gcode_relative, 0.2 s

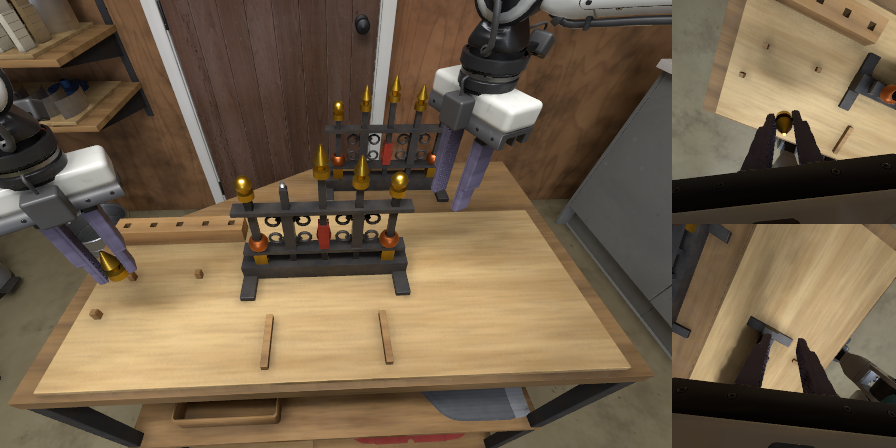R 510 -200 220, 0 -1 -100, -93 -36 0, 39. L 428 295 173, -1 0 -100, 51 -86 -1, 25. Base. Head -3 46. Camera 151 -4 531, 69 -4 -72, -5 -100 0

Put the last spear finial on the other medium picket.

T2 G91 G1 X15.7 Y-35.6 Z25.3 A0.0 B-0.1 C8.8 S0.2
